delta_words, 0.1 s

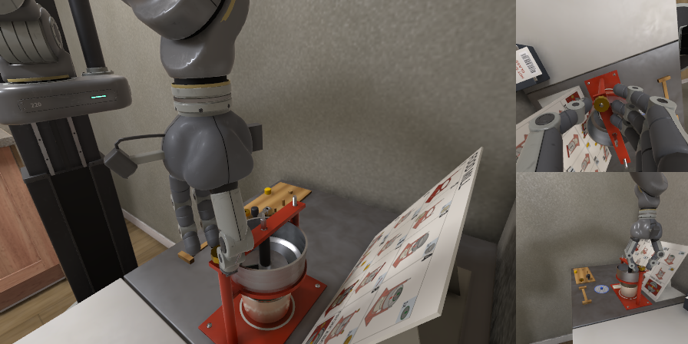R -60 230 290, -1 100 0, -46 0 89, 33, tips 0 -29 176, 30 27 178, 0 27 178, -30 27 178. Base. Camera 426, -2 41 91, 100 5 0

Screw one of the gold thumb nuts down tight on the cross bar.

R near 1 ccw 15t500500500i500500500m500500500r500500500 B500500500
